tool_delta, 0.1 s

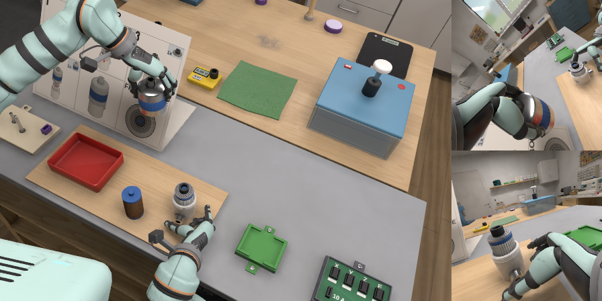R -11 743 396, -38 53 76, 90 0 44, 58, tips 13 -9 104, 14 87 105, 5 37 74. L -106 571 591, 0 100 0, -100 0 -1, 52, tips 13 -7 105, 17 -72 105, 4 -72 105. Base. Camera 778, 7 78 62, 100 -10 0

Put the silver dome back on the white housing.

R500500500500500500522t500499500i503502499m498546532 L500500500500500500485t501466492i499522496m501513498 B500500500
